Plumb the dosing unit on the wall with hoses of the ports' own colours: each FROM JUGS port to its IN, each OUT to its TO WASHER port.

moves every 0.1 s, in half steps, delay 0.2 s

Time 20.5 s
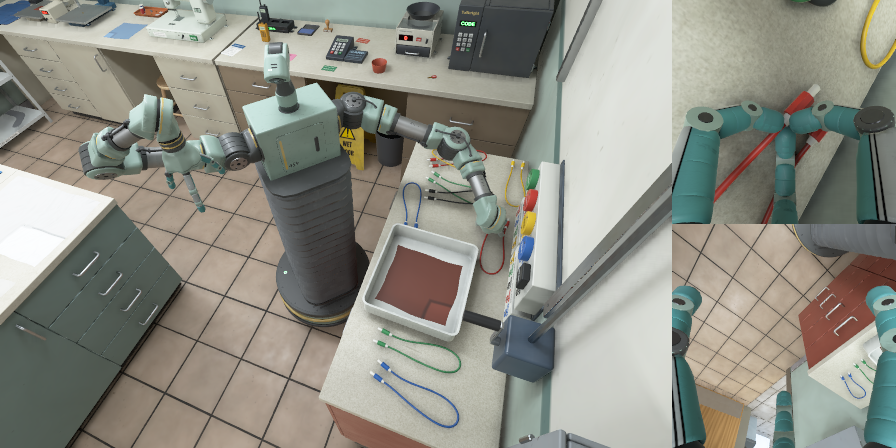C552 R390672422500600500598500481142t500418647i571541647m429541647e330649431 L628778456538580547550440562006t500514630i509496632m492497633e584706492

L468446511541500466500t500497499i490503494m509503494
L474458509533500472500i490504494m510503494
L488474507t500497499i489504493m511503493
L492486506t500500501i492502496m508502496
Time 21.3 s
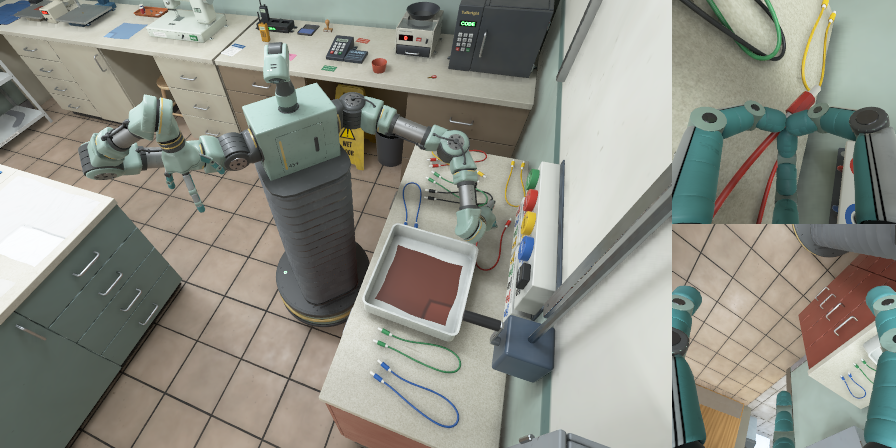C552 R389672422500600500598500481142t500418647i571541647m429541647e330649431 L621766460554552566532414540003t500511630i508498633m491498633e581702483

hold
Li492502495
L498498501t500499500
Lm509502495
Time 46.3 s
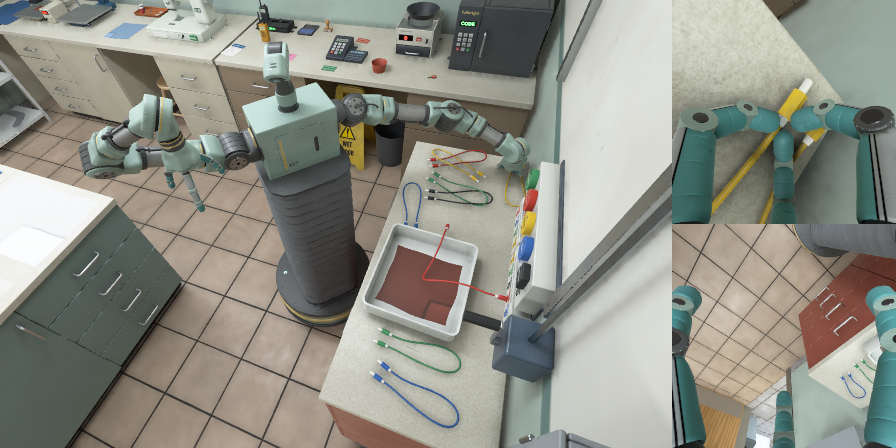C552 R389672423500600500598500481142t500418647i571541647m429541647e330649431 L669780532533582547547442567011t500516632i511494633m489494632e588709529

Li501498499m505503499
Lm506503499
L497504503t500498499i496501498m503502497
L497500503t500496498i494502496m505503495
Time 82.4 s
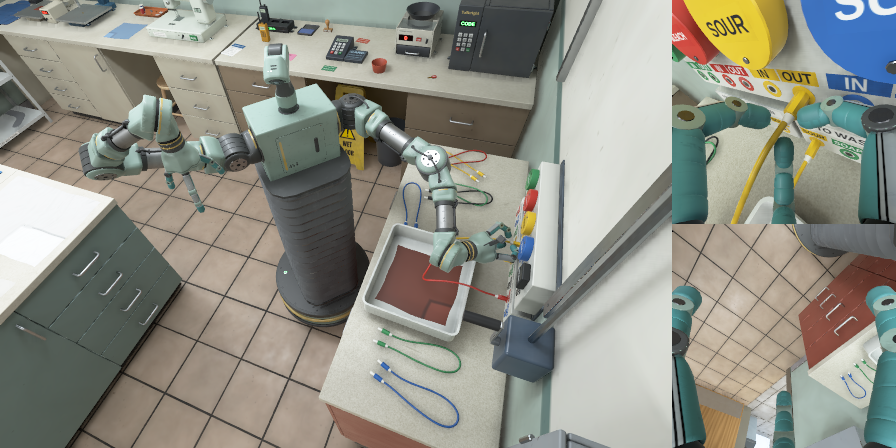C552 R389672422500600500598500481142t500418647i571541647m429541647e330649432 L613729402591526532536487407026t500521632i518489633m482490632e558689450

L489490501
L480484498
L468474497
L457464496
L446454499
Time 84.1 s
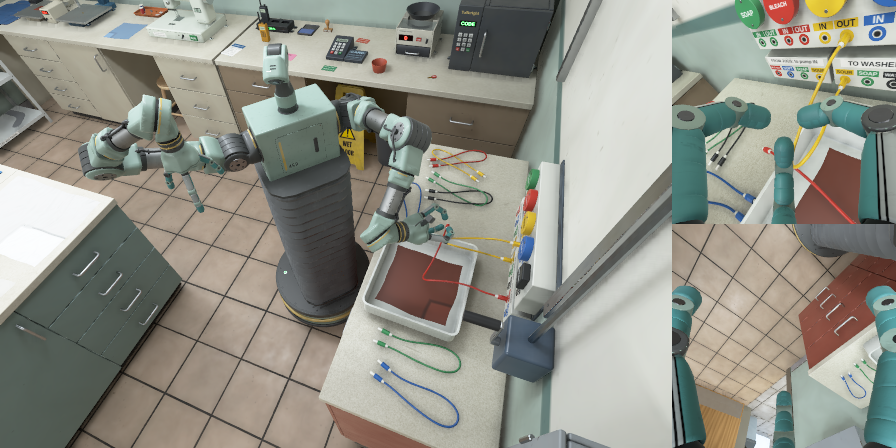C552 R389672422500600500598500481142t500418647i571541647m429541647e330649432 L566717413592526531535487407026t500521632i518489633m482490632e537656443

hold
hold
hold
hold
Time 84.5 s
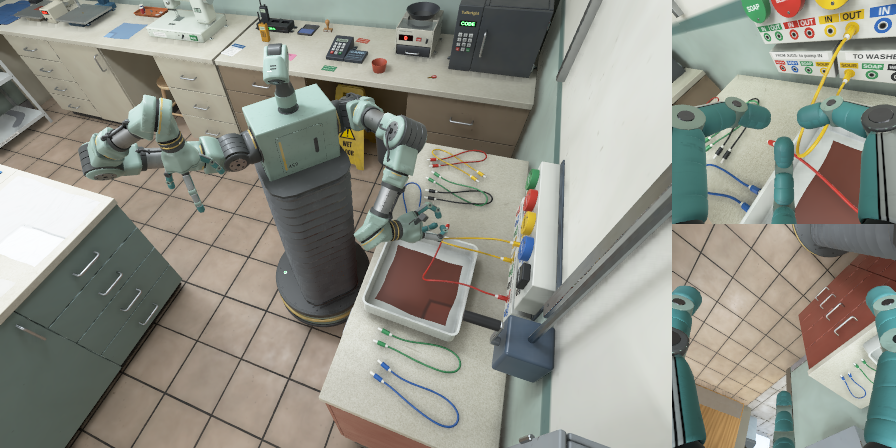C552 R389672422500600500598500481142t500418647i571541647m429541647e330649431 L562718415591526531536487407026t500521632i518489633m482490632e534654442

hold
L502498501
hold
L502498501
hold
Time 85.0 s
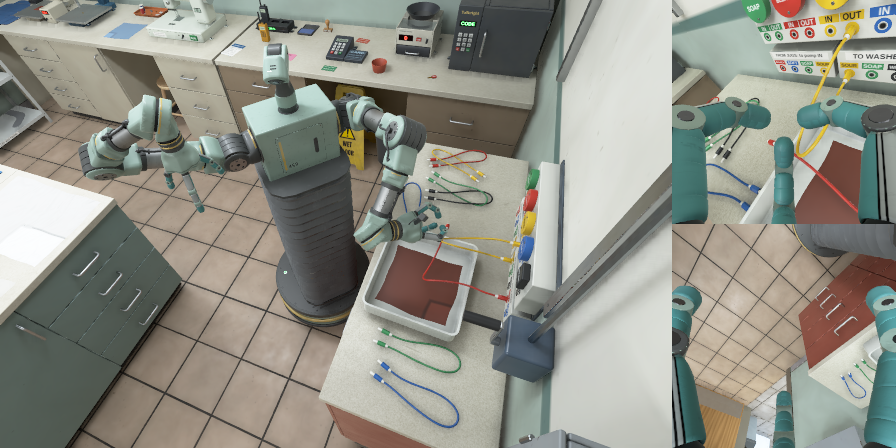C552 R389672422500600500598500481142t500418647i571541647m429541647e330649432 L562717415591526532536487408026t500521632i518489633m482490632e533654442

hold
hold
B503496506
B511485518
B521472534
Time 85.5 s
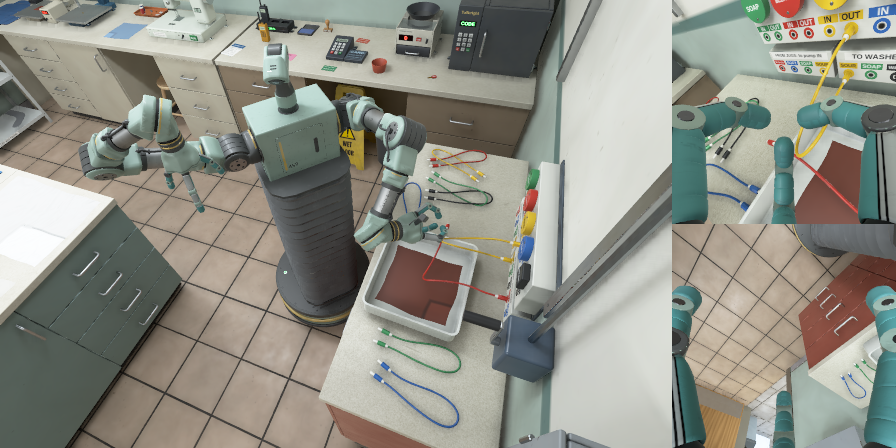C552 R389672422500600500598500481142t500418647i571541647m429541647e330649432 L562717414591526532536487408026t500521632i518489633m482490632e533654442

B530462547
B535456554
B536455555
B532459550
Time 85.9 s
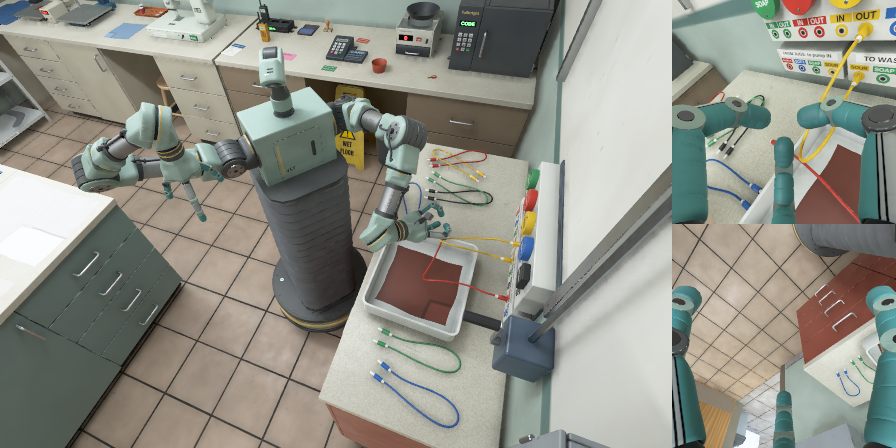C552 R392671409500600499599500490142t500418647i571541647m429541647e331649411 L565717416588527539543487411026t500521632i518489633m482490632e533655439

B525468540
B515481525
hold
hold
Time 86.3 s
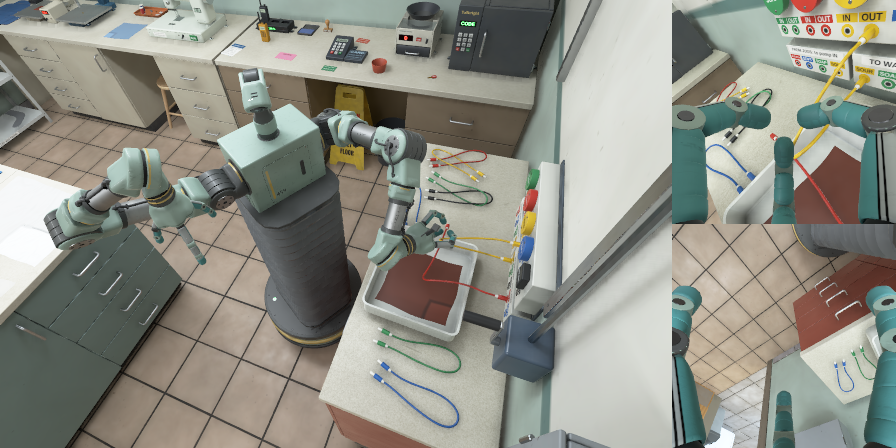C552 R396673378501600501600499504142t500418647i571541647m429541647e337649377 L566718410582526551556488418026t500521632i518489633m482490632e533654433

hold
hold
hold
hold
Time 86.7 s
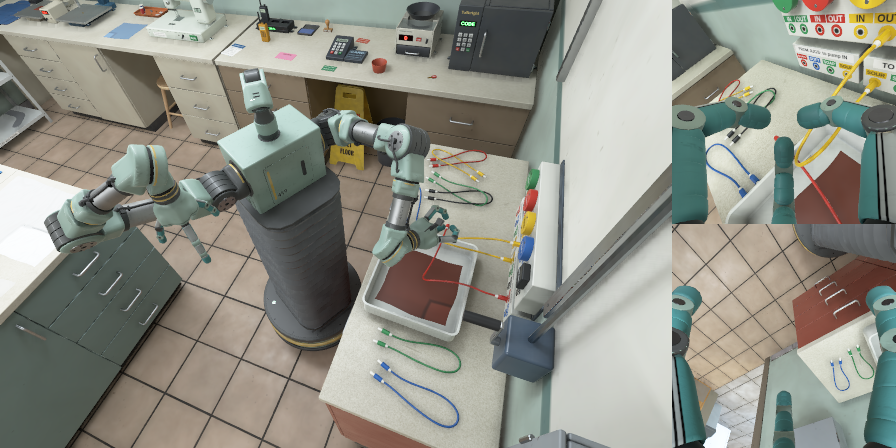C552 R398671380500600499600500506142t500418647i571541647m429541647e338649373 L568717415581527553557487419026t500521632i518489633m482490632e533654433

hold
hold
hold
hold
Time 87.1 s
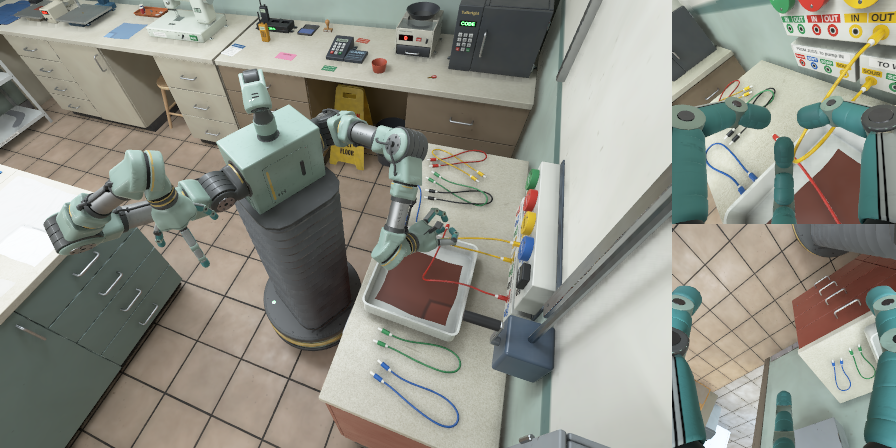C552 R397672377500600501600500506142t500418647i571541647m429541647e338649373 L567718412581526553557487419026t500521632i518489633m482490632e533655432

hold
hold
hold
L506494514492498498500
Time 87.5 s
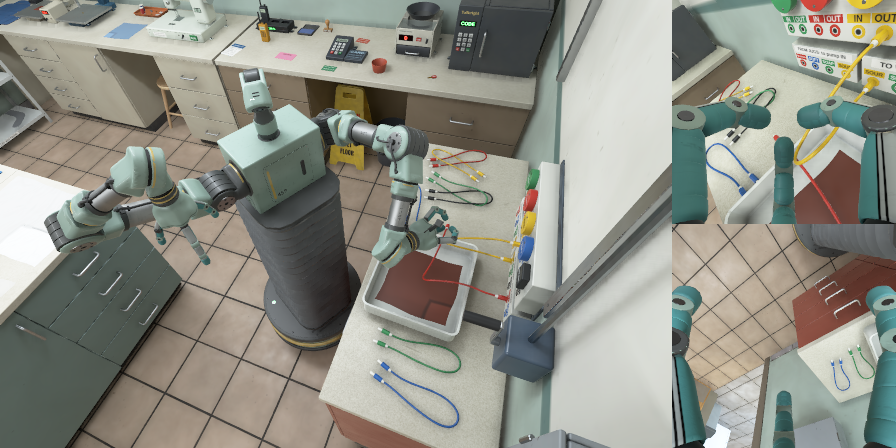C552 R398672379500600500600500506142t500418647i571541647m429541647e338649373 L567717413581526553557487419026t500521632i518489633m482490632e533654433

L514490531481496492500
L526482560462494487500
L538476582444490479500
L549470602424486474500
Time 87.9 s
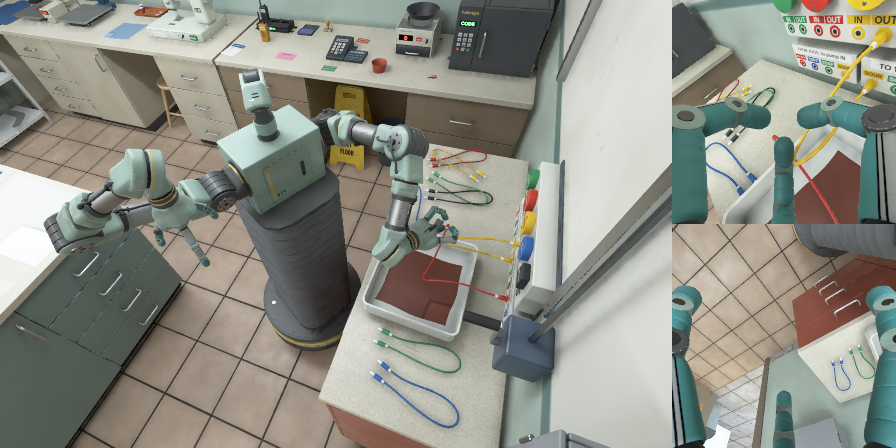C552 R397672378500600500600500506142t500418647i571541647m429541647e338649373 L568717414581527552557484420026t500521632i518489633m482490632e534653434

L554468614411480470500e568438624
L556468621403476469500e579454648
L556472621398472470500e588478668
L556480621396468472500e588498682
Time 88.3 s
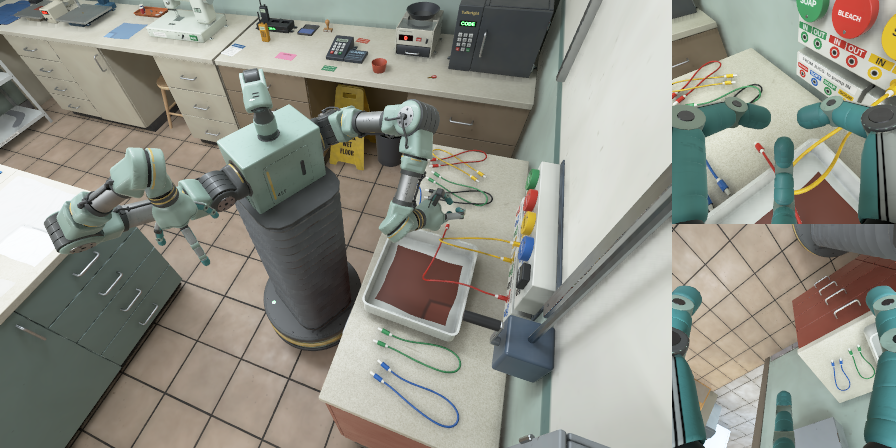C552 R397672378500600500600500506142t500418647i571541647m429541647e338649373 L575713428582534547558449436026t500521632i518489633m482490632e542643448

L556486621395466473500e583518693
L556490621397462476500e576542704
L556494621396460478500e562566714
L556496621397458480500e549594723
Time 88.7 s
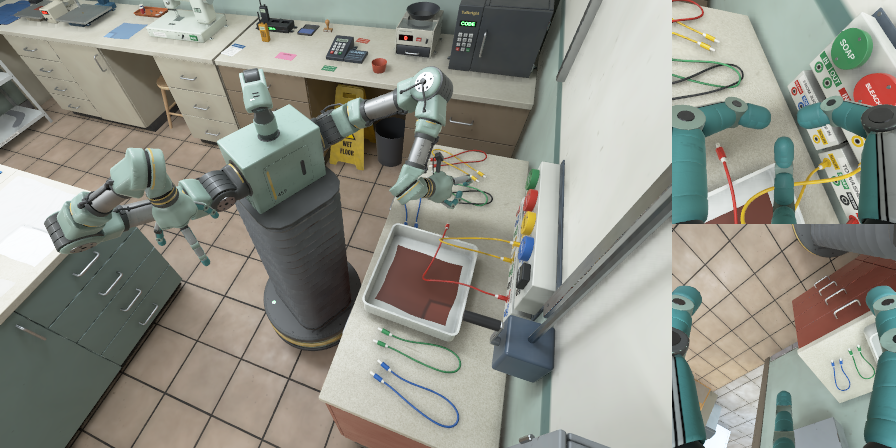C552 R398672378500600500600500506142t500418647i571541647m429541647e338649373 L584710446581545537553417484026t500521632i518489633m482490632e556641477

L556498621398456485500e530624725
L556498621400452487500e510646722
L558498623398450491500e484664704
L557498625400448494500e461664684
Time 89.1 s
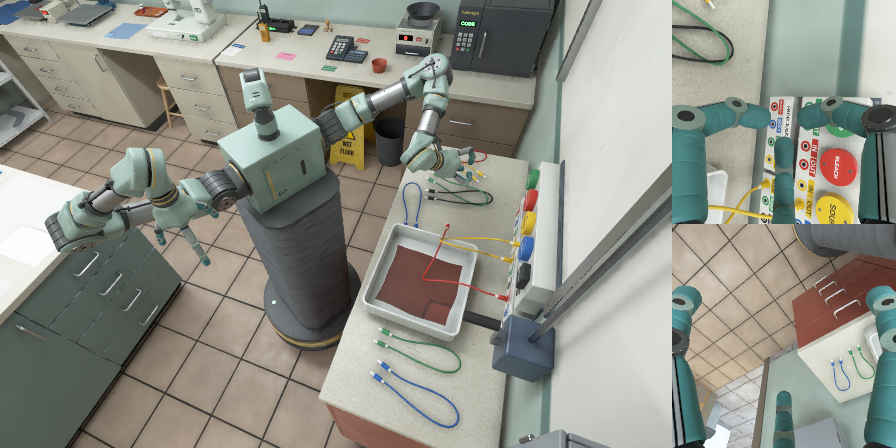C552 R398672379500600500600500506142t500418647i571541647m429541647e338649373 L593710465580554526541420544026t500521632i518489633m482490632e564653513

L557496625401446496500
L557496625404444499500
L556498621406442502500
L554506616407440506500
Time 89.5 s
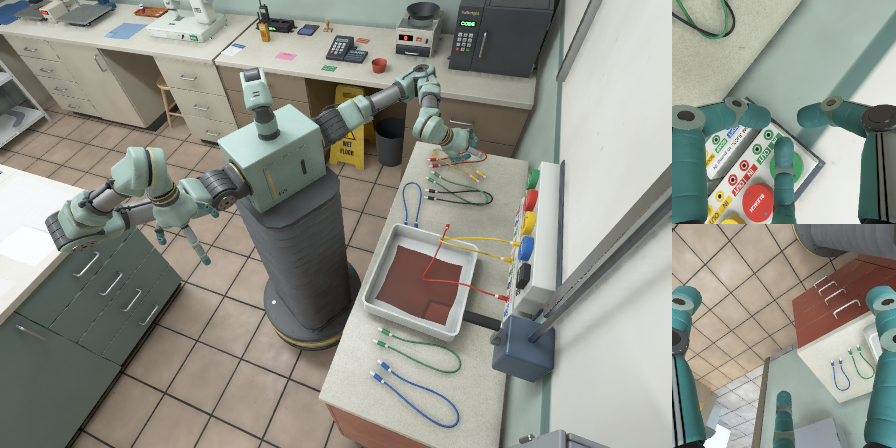C552 R398672379500600500600500506142t500418647i571541647m429541647e338649373 L602710484576563515519457588026t500521632i518489633m482490632e560679545

L550516608408438508500e438612557
L543536594409436511500e445604538
L537558580410436515500e449600525
L530584563411434518500e449594518
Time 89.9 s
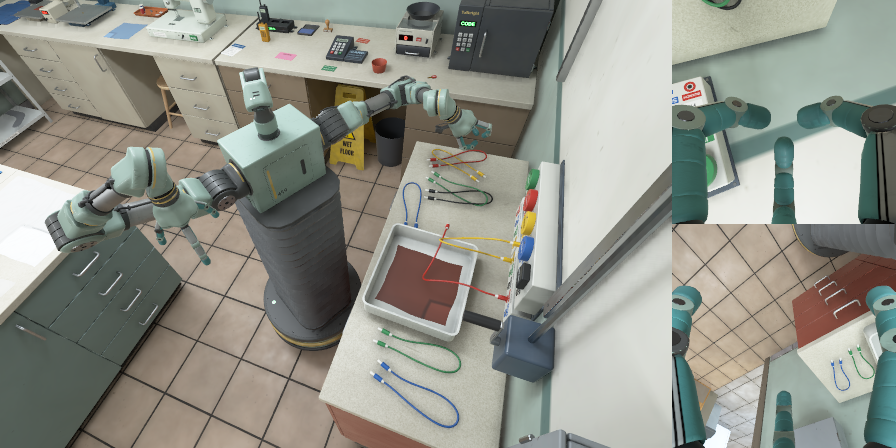C552 R398672379500600500600500506142t500418647i571541647m429541647e338649373 L611711502571570504487508599026t500521632i518489633m482490632e549699560

L522602552415432521500e446578522
L518614545415430525500
L517618542419430528500
L517618541420428531500
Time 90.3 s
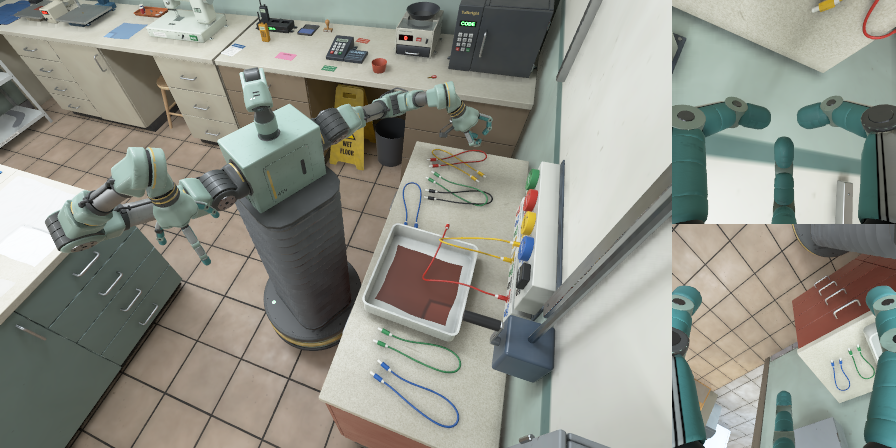C552 R398672379500600500600500506142t500418647i571541647m429541647e338649373 L617723513565576492452549573026t500521632i518489633m482490632e540715564

L517618541421428533500
L517620541425428536500
L515618540429428537500
L515614536437434538500e482546484
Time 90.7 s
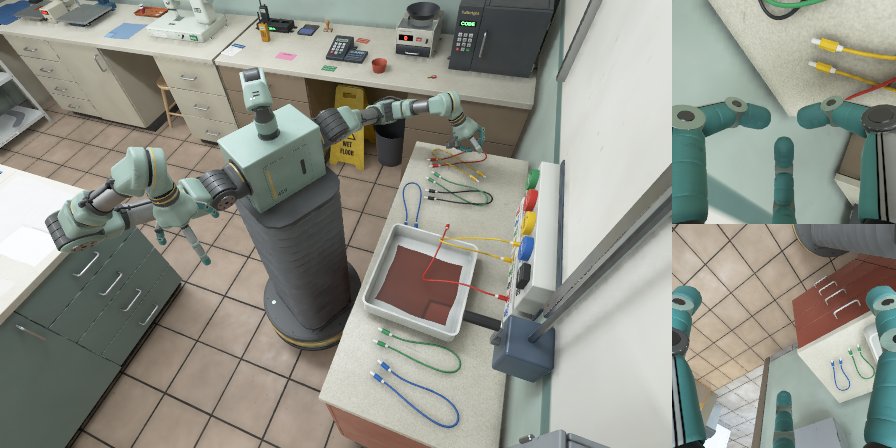C552 R398672379500600500600500506142t500418647i571541647m429541647e338649373 L619742519557580481423560522026t500521632i518489633m482490632e533724566

L512604531444442534500e487534488
L508588521459456526500e492518493
L504572514472470519500
L502548509485482510500
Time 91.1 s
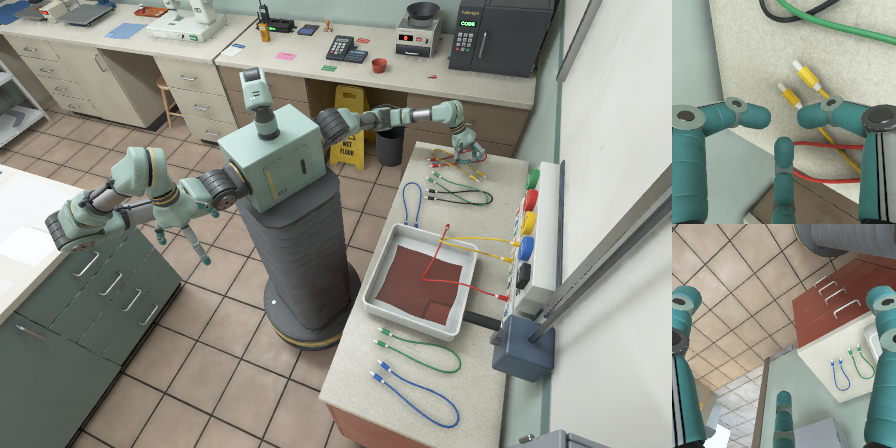C552 R398672379500600500600500506142t500418647i571541647m429541647e338649373 L622761525549582471414541470026t500521632i518489633m482490632e529732564

L498530506
L498514501498496501500
hold
hold
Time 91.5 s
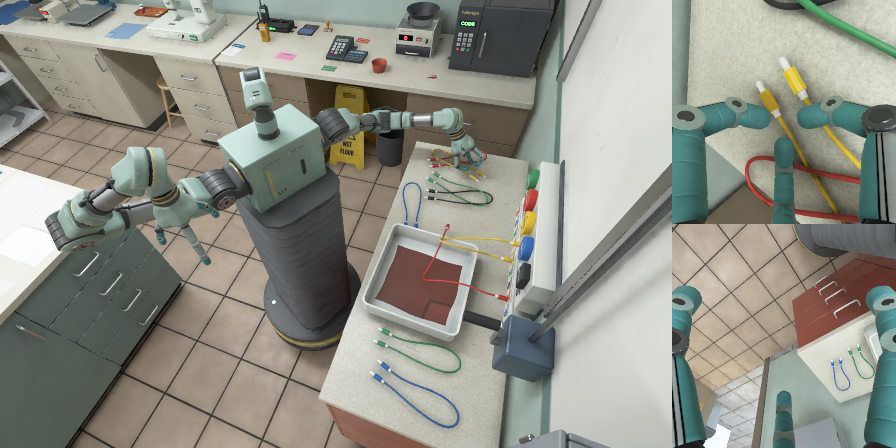C552 R398672379500600500600500506142t500418647i571541647m429541647e338649373 L623771527547582467416529454026t500521632i518489633m482490632e528733564

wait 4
L496496501
hold
hold
hold
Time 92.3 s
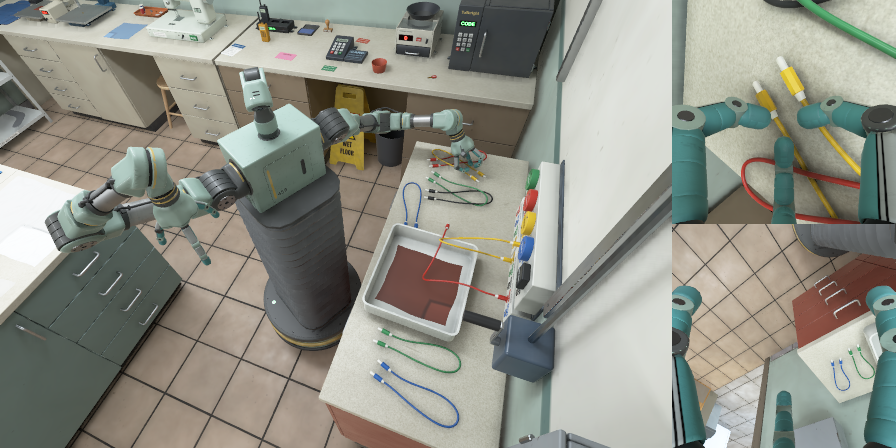C552 R398672379500600500600500506142t500418647i571541647m429541647e338649373 L623772526547582467416529453026t500521632i518489633m482490632e528734563

hold
L498498499t500499500i499501500m501500500
L499500496500498500500t500497498i495503497m504503497
L500502492500496500500t500499499i499501499m501501499
L501504490498494499500t500496499i495503498m505503498
L501506490t500500501i500500501m500500501
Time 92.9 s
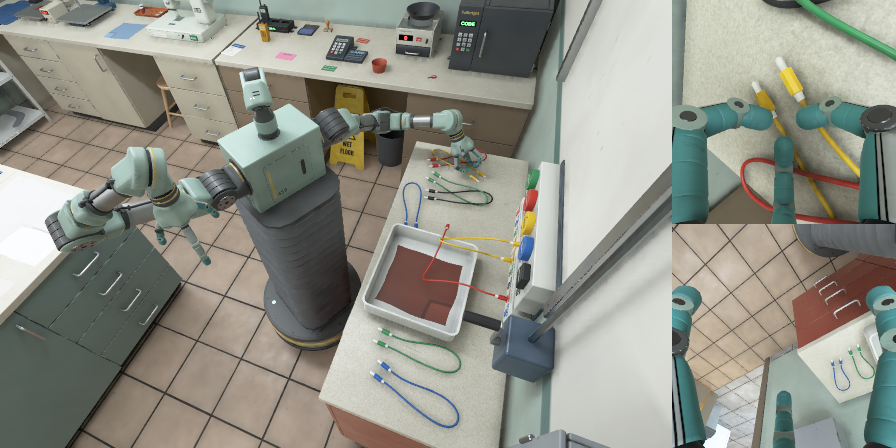C552 R398672379500600500600500506142t500418647i571541647m429541647e338649373 L623773526547582467417529453021t500519631i515491631m484491631e528734564

L501508490500494500500t500497499i496503498m504502499
L503508490500494500500t500501501i502499502m498499502
L503506488500494500500
L503508490i503498502
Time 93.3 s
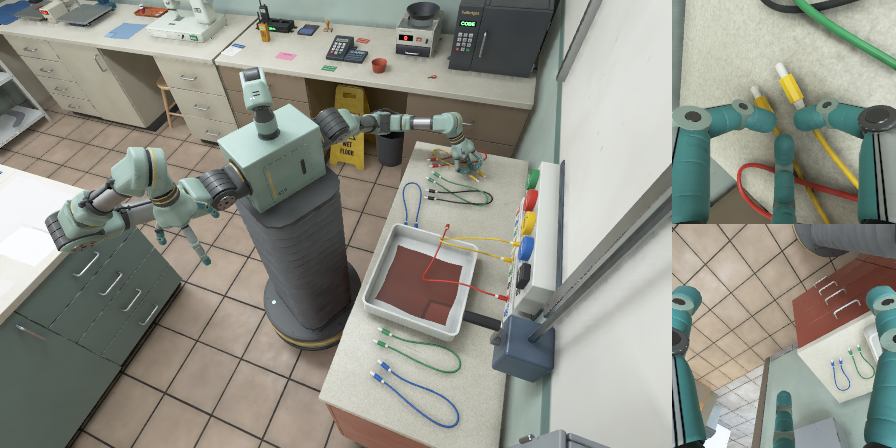C552 R398672379500600500600500506142t500418647i571541647m429541647e338649373 L623774524548582468418529450016t500517631i513493630m486492631e528735563

L500508494m499499501
L499510498500498500500
L498512499
L498512501
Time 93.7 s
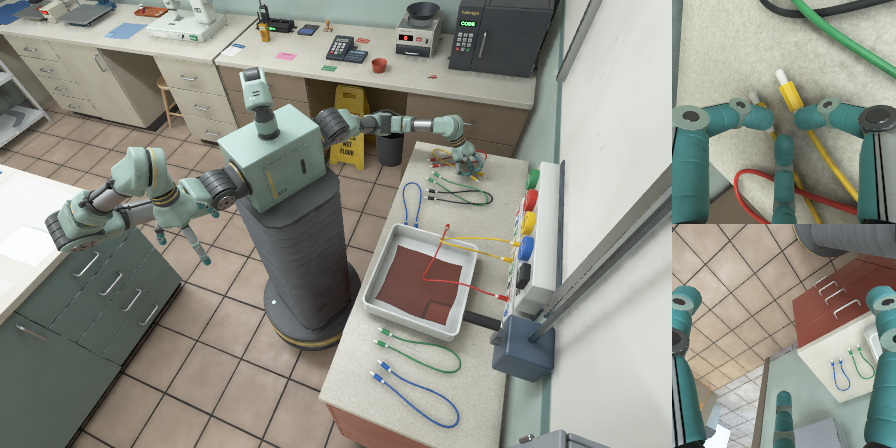C552 R398672379500600500600500506142t500418647i571541647m429541647e338649373 L624776523549582469419529449021t500518632i516491633m484491632e529735562

L498512501e498514491
L498512501
L498514501
L498512499
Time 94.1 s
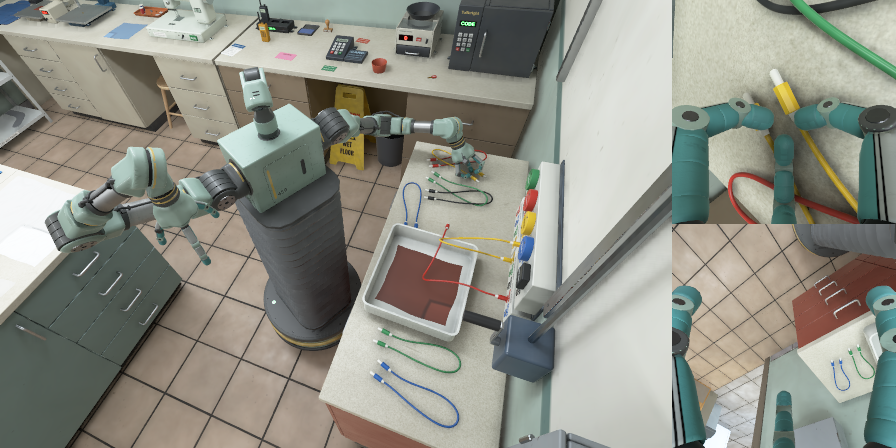C552 R398672379500600500600500506142t500418647i571541647m429541647e338649373 L624778523549582470419529448021t500518632i516491633m484491633e528736561

L498512501
L498508499500514500500
L498496501500500500500
Lt500501501
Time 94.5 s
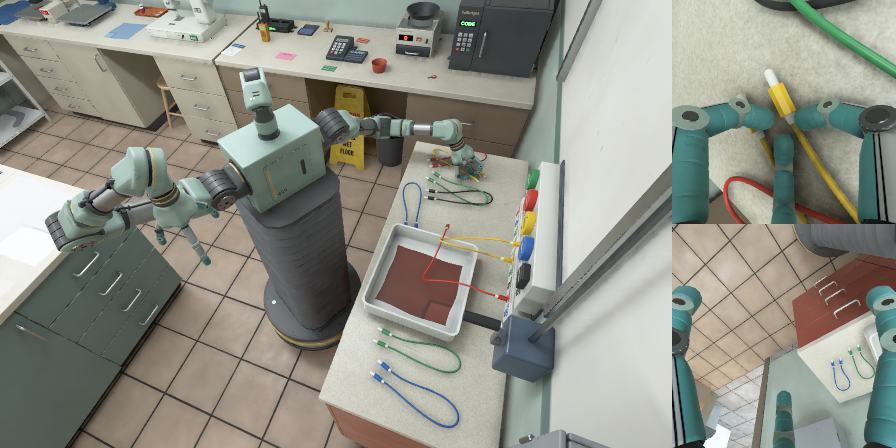C552 R398672379500600500600500506142t500418647i571541647m429541647e338649373 L624780523549582470419529448021t500518632i516491633m484491633e528738560

hold
hold
hold
hold
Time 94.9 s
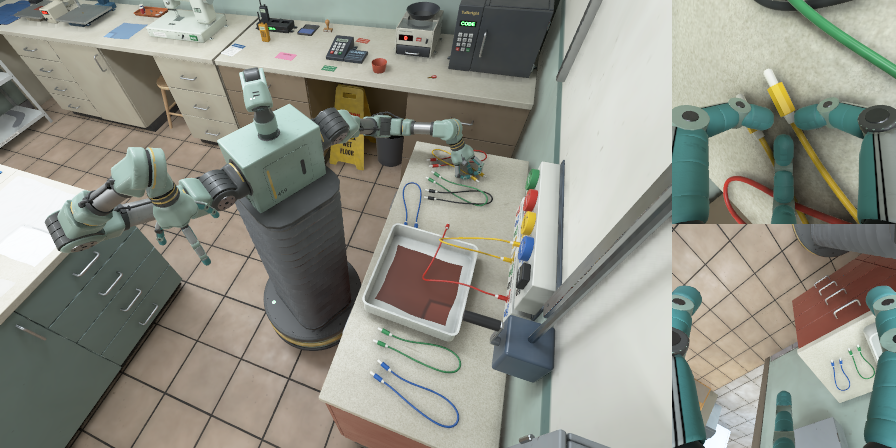C552 R398672379500600500600500506142t500418647i571541647m429541647e338649373 L624780523548582470419528448021t500518633i516491633m484491633e528737561

L498498499500524500500e507498496
L496498499500546500500
L498496499501546498500
L498496501499530498500
hold
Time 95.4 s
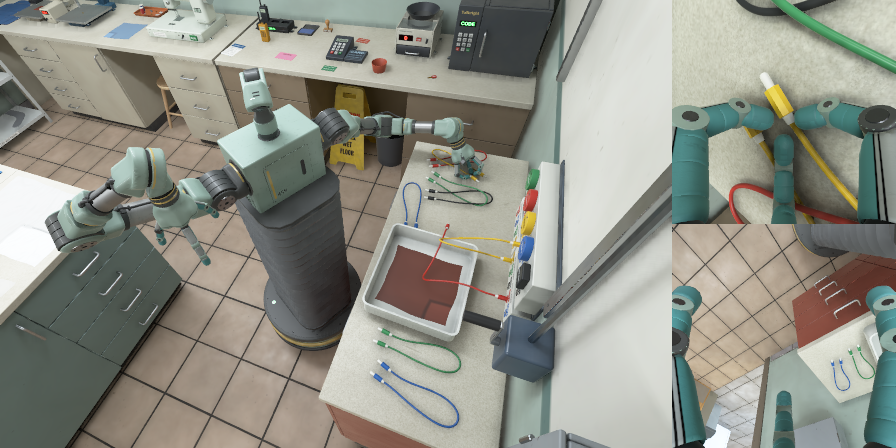C552 R398672379500600500600500506142t500418647i571541647m429541647e338649373 L624780523545582465415528456021t500519633i516491633m484491633e529737560

hold
hold
hold
L498500499502524501500t500495500i496503500m504503500
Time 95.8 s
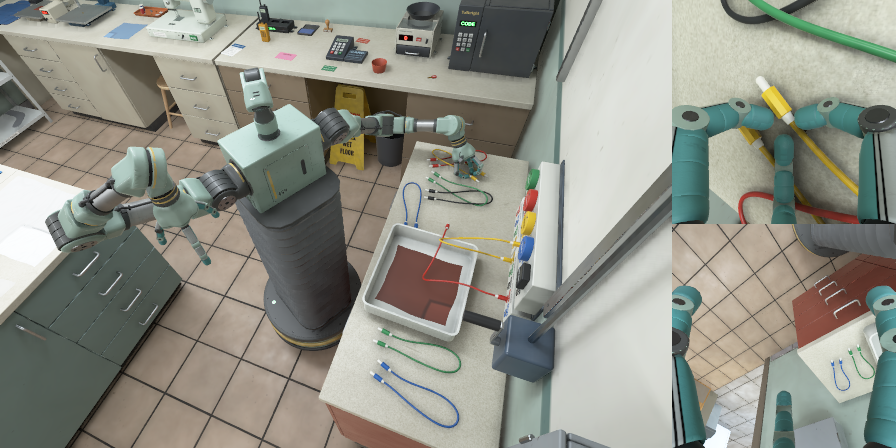C552 R398672379500600500600500506142t500418647i571541647m429541647e338649373 L624780522541582459410529467021t500519633i516491633m484491633e530735560

L498504499502546501500e535482481
L498504499502546501500t500495500i496503500m504503500
L496506499t500495500i500500499m505502500
L496508501m505502500
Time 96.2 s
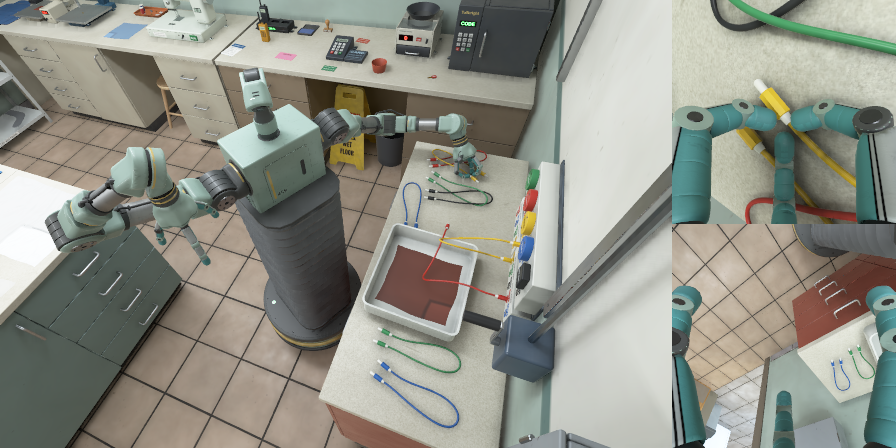C552 R398672379500600500600500506142t500418647i571541647m429541647e338649373 L623780522535582455406529480014t500515633i514492633m487493633e532734560

L496510501t500500499m505502500
Li500500501m505503500
Li501500501
L498504501t500500501m501501499
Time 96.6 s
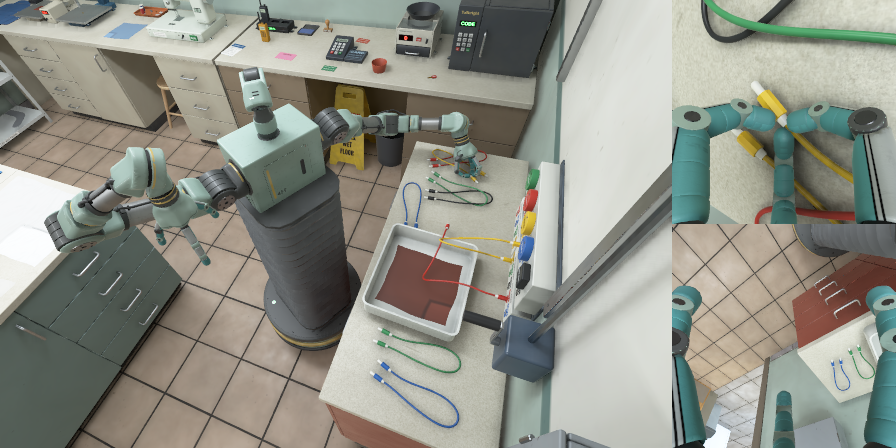C552 R398672379500600500600500506142t500418647i571541647m429541647e338649373 L623780522531582452405529488010t500512633i515492632m491495633e535733558

L498498501t500497499i496502498m504502496
L498488501498500499500t500496498m505503495
L498476501493500496500
L498460501482500489500i497502499
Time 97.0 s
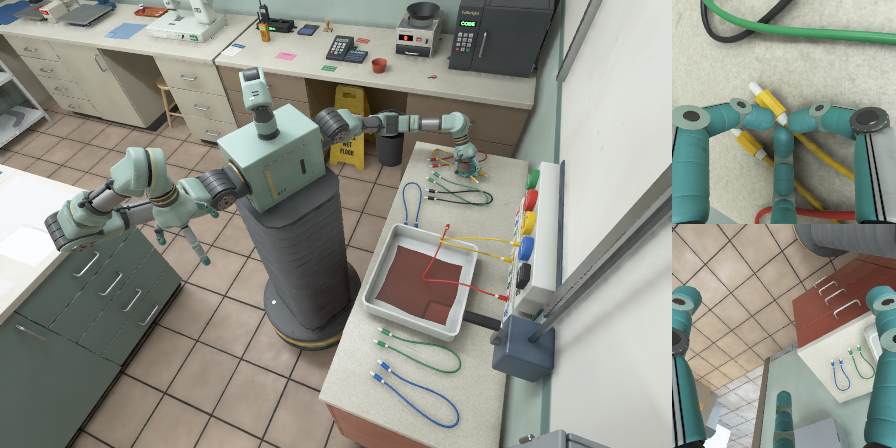C552 R398672379500600500600500506142t500418647i571541647m429541647e338649373 L623780522531582452405529488009t500512632i515492632m493495633e535733558

L496448501470500481500i498501499m506504496
L496440501458500473500t500496498i497501499m506504495e462532510
L495438503453500469500t500497499i499501500m506504496e459530511
L497448503458500473500e466524509
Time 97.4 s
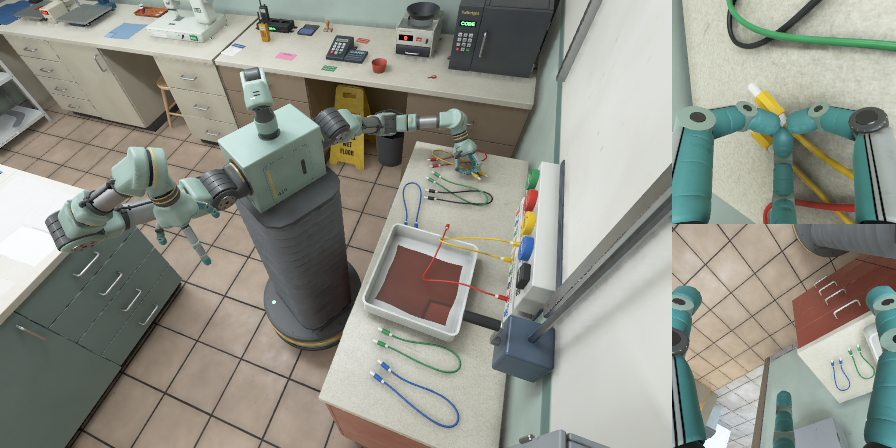C552 R398672379500600500600500506142t500418647i571541647m429541647e338649373 L623774522536575444407533485006t500511632i511494630m493495633e533734559

L499460504467500478500t500497498e477514508
L499476502t500496498i499500500e487508502
hold
hold
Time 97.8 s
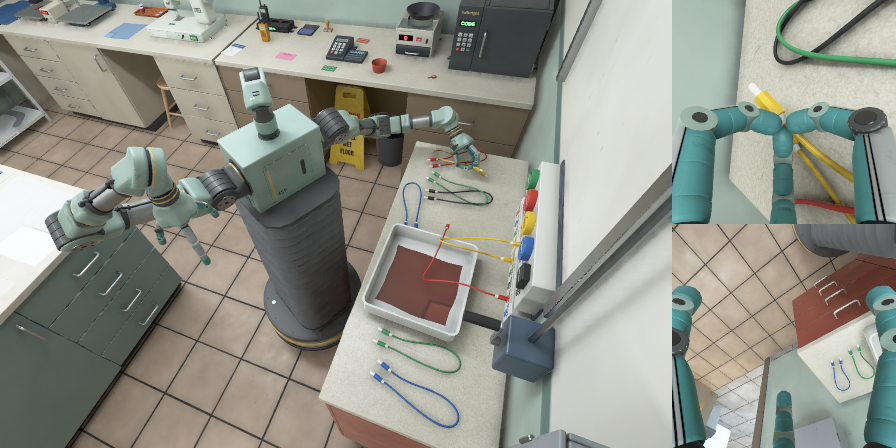C552 R398672379500600500600500506142t500418647i571541647m429541647e338649373 L623766521545555429412542477005t500511632i510495630m493495633e527738561

L498496501498500499500
Lm507505495
hold
hold
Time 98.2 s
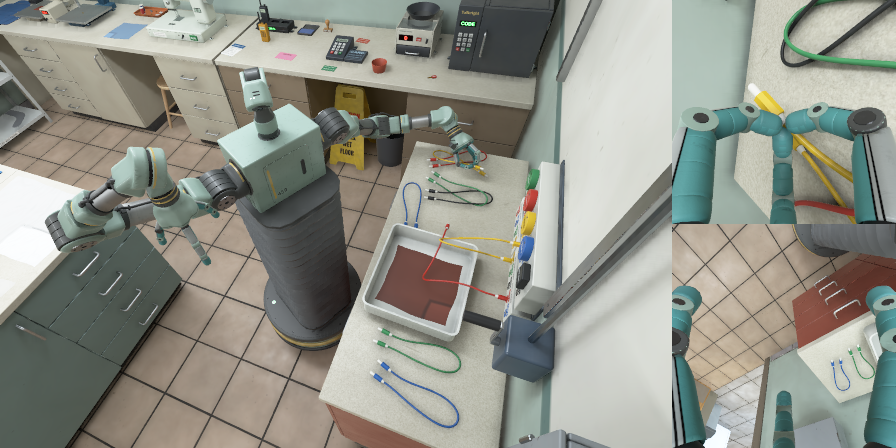C552 R398672379500600500600500506142t500418647i571541647m429541647e338649373 L623766521546552428413543476004t500510632i509495630m493495633e526738561

L498490499
L498480499
L499462498500496500500
L498446499498492499500
L500426500498486499500
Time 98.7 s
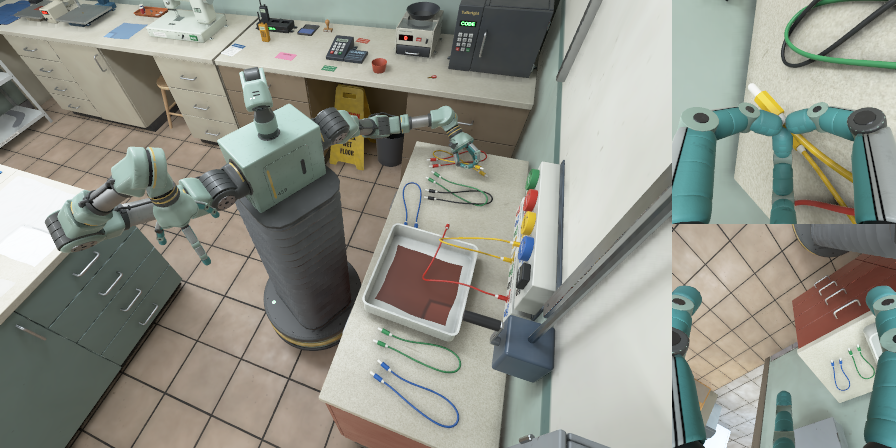C552 R398672379500600500600500506142t500418647i571541647m429541647e338649373 L623765521546552428413543476004t500510632i509495630m493495634e526738561

L500410500498482499500e485476529
L500390500496474499500e484470533
L499374498496468499500m506505495e484464535
L499362498495462496500m507505495e485456537
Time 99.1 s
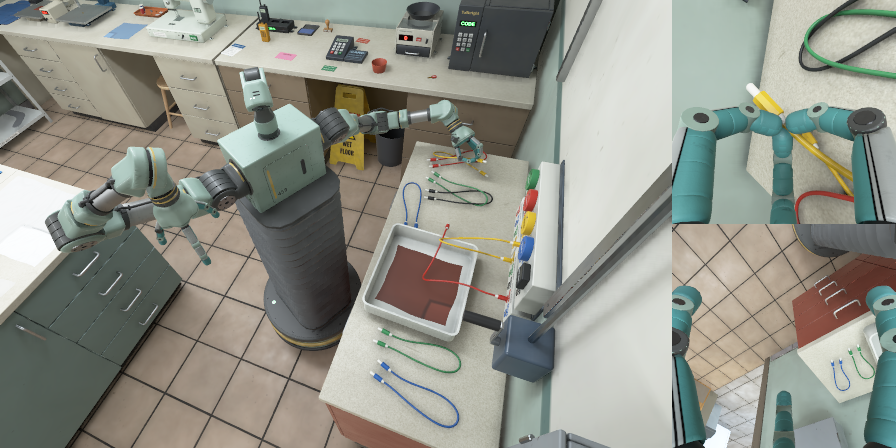C552 R398672379500600500600500506142t500418647i571541647m429541647e338649373 L624755521550551430415543470004t500510632i509495630m493495634e525735565

L499354498495456496500e492450535
L499352498495452496500e502446530
L499350496495450496500t500495497i499501499m508506494e512442522
L499350496493450494500i498502498m509507493e525438514
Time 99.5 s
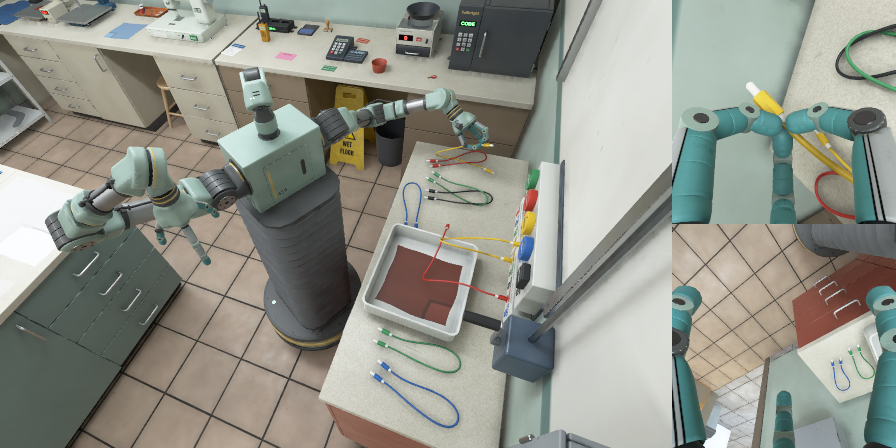C552 R398672379500600500600500506142t500418647i571541647m429541647e338649373 L624735522563550441423543453004t500510632i509494630m493495634e522728571

L501350496493450494500t500494496i497502498m510507492e538434505
L503350497493450494500t500495497i499501500m509507493e551428496
L504350495493448494500t500496498i501499501m507505495e565422484
L506350495495448494500e574414474
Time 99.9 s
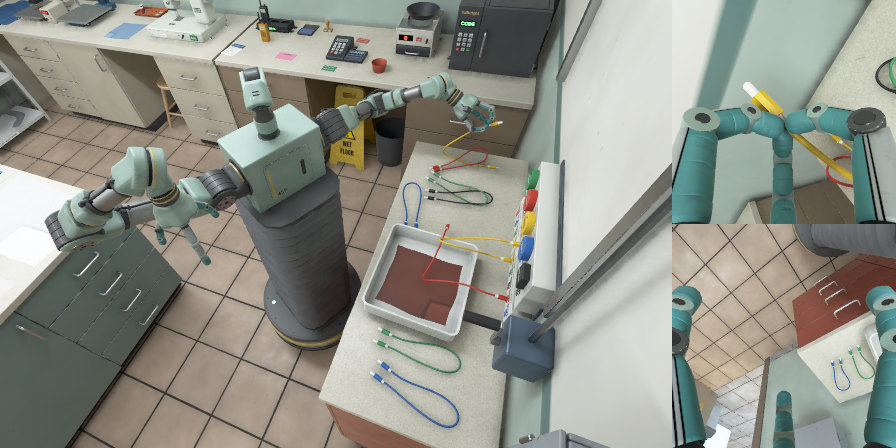C552 R398672379500600500600500506142t500418647i571541647m429541647e338649373 L625711521578547459439543433003t500510632i508496629m493495634e525719574

L507350496495448494500e579406465
L510350495495448494500e586404450
L510350495496450493500
L512352493498454493500
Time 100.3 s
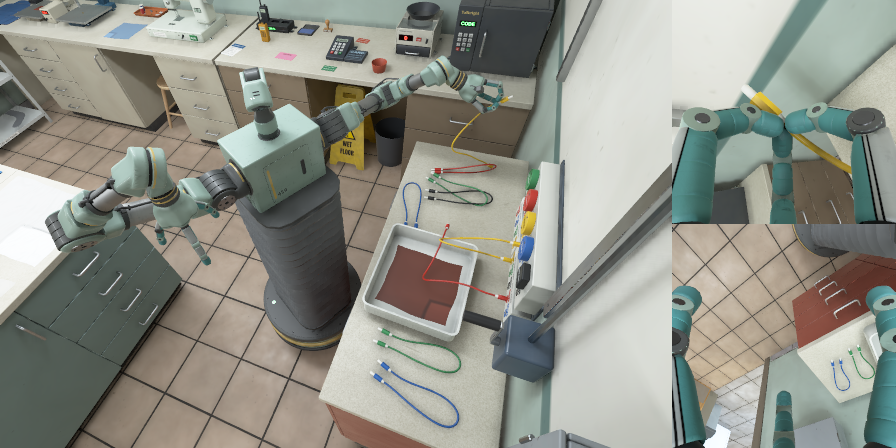C552 R398672379500600500600500506142t500418647i571541647m429541647e338649373 L627688521588544481461543418003t500510633i508495629m493494634e536706571

L512358495498458493500
L512370495499464496500
L509384496499470496500
L507404498499478498500
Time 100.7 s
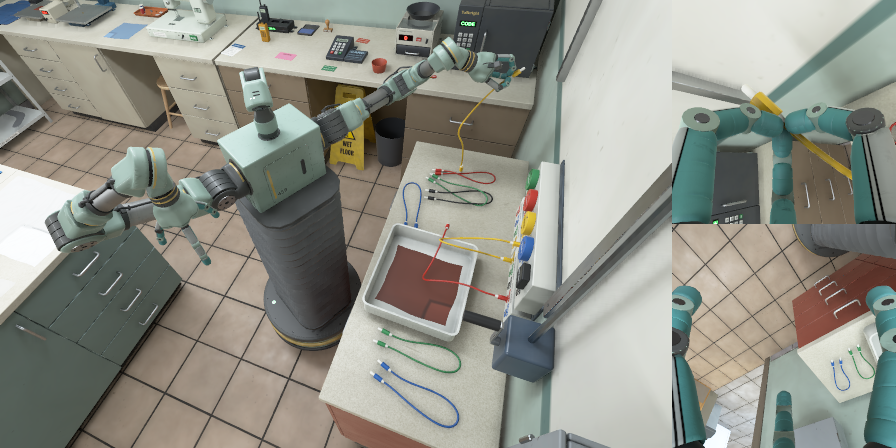C552 R398672379500600500600500506142t500418647i571541647m429541647e338649373 L629664521591540504485542411003t500510633i508495629m493494634e549690561

L504422499499484498500
L502440501501490498500
L501458502
L499474502
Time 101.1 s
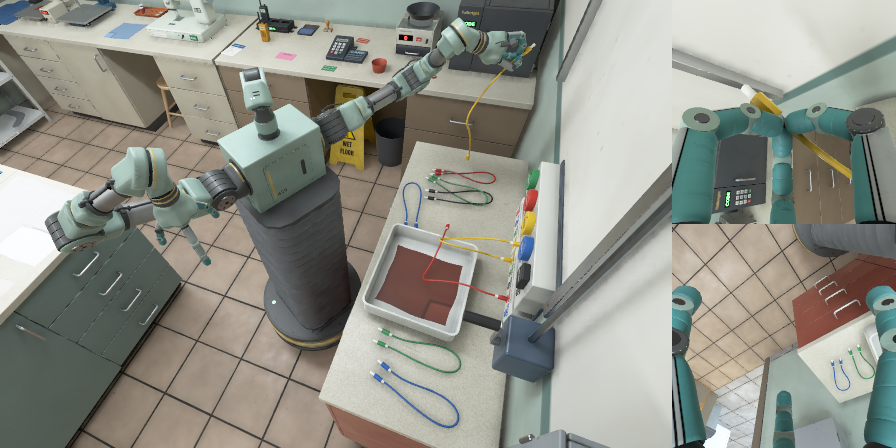C552 R398672379500600500600500506142t500418647i571541647m429541647e338649373 L631648521591539516498541409003t500510633i508495629m493494634e557679550

L498486501500498500500
hold
L498496501
hold
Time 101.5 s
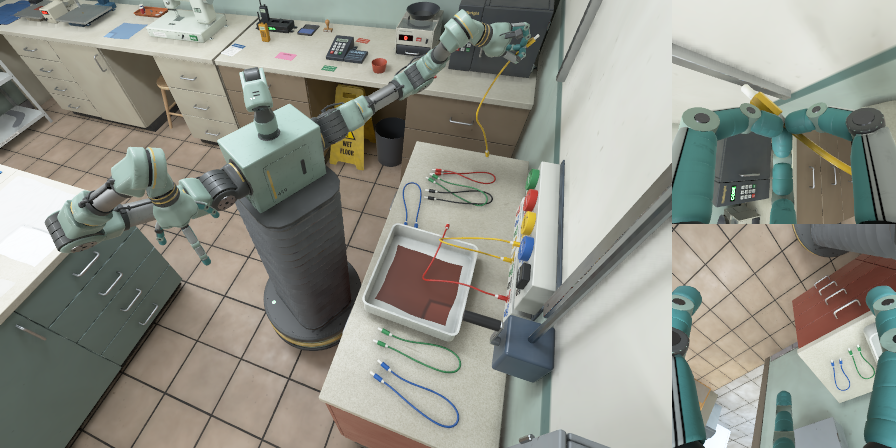C552 R398672379500600500600500506142t500418647i571541647m429541647e338649373 L632643521590539519501542409003t500510633i508495629m493494634e558676547

hold
hold
hold
hold
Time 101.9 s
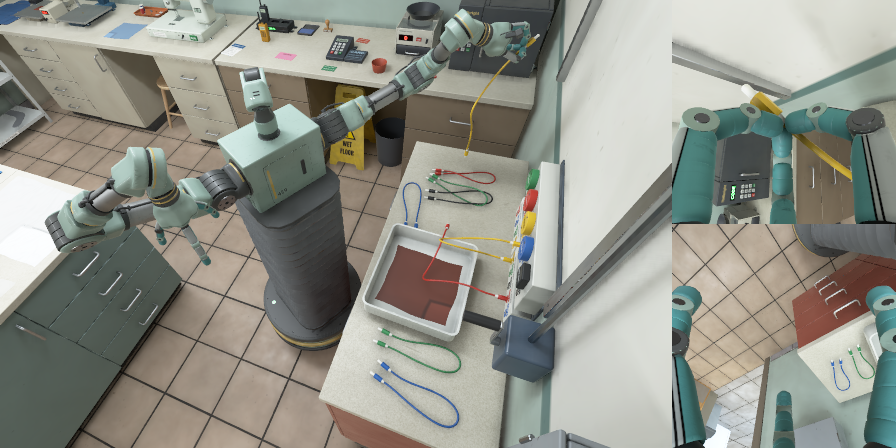C552 R398672379500600500600500506142t500418647i571541647m429541647e338649373 L632643521590539519501542409003t500510633i508495629m493494634e558675547

hold
hold
hold
hold
